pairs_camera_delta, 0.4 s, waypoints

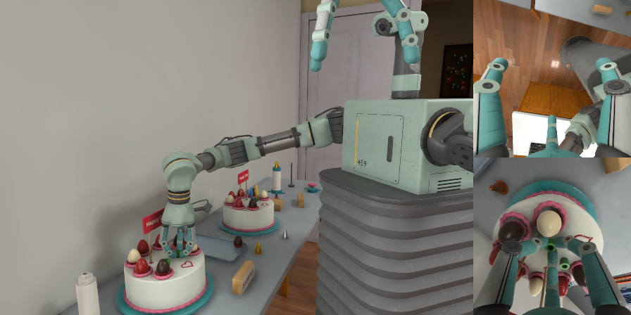R -161 262 858, -4 98 20, 7 21 -98, 13, tips 0 -16 146, 11 6 146, -12 8 146. L 156 -142 435, 2 98 18, -30 -17 94, 142, tips 0 82 147, 71 -41 147, -71 -41 147. Base. Camera 522, -2 -98 -18

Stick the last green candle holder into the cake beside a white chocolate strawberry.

R: position x=+0 y=+4 z=+0 rotation rx=+0.0 ry=-0.1 rz=-0.1 grip=-13 thumb thumb_x=+1 thumb_y=+13 thumb_z=-6 index index_x=-10 index_y=-6 index_z=-5 middle middle_x=+13 middle_y=-11 middle_z=-8 | L: position x=+0 y=+0 z=+0 | base forward=+0 left=+0 turn_left=+0.0
